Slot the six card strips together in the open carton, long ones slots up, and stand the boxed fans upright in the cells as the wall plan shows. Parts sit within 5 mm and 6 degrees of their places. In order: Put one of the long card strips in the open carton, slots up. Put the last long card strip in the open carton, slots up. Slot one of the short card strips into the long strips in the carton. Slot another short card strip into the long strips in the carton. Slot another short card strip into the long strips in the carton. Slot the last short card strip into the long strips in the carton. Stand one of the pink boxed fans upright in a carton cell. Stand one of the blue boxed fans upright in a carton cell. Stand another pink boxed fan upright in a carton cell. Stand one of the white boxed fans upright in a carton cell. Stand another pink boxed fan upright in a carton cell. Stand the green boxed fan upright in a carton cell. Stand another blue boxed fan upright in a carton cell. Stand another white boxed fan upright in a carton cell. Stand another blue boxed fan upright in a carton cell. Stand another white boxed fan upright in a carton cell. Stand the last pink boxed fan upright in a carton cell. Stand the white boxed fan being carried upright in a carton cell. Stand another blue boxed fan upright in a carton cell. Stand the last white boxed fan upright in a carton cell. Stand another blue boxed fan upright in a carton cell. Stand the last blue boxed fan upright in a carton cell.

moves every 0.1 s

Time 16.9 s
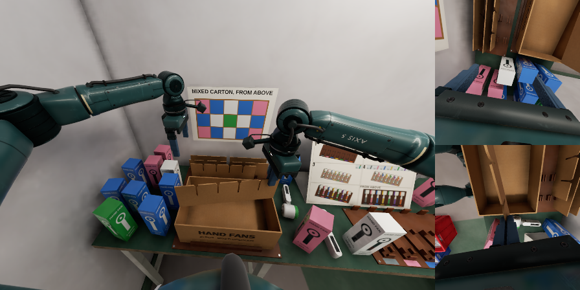C536 R539588320500600500489500599002e606543287 L465580358500600500491500400110e411528307 E505536

R499506496
hold
hold
hold
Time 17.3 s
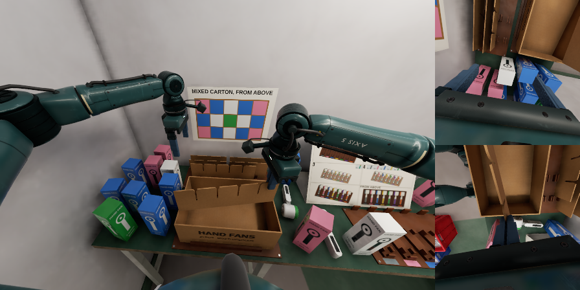C536 R538590319500600500489500599002e606544287 L465580358500600500491500400110e411528307 E505536

R501505500 L503503502500500500460
R501509500500500501500 L506508504501500500460
R502513499500501501500 L512515507501500500460
R501515497500503501500 L516520509501499500460
